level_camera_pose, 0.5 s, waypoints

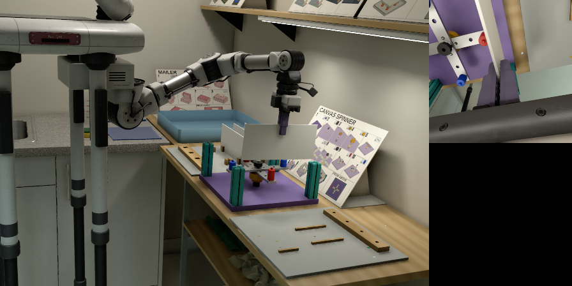R 240 383 1570, -3 100 -1, 35 0 -94, 2. Base. Camera 644, 2 27 96, 100 -6 0
R560596643497600499535500406002 B500500500

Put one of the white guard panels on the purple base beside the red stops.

R560617642500600500535500406000
